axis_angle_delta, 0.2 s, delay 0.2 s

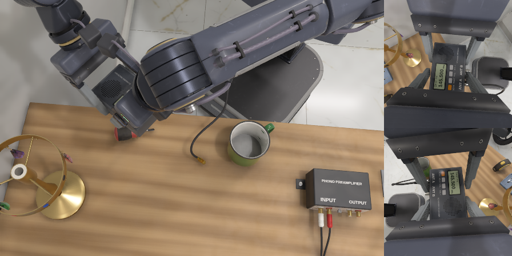R 657 -14 218, 2 56 -83, 100 1 2, 80. L 656 29 229, 3 -43 -90, -100 0 -3, 88. Camera 803 275 815, -28 -22 -94, -64 77 1

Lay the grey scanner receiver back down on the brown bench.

right position: 0.0 0.0 0.0; rotation: -0.09 0.81 0.58 0.2; gripper: 10.2
left position: 0.0 0.0 0.0; rotation: -0.28 0.52 0.81 0.1; gripper: 7.0
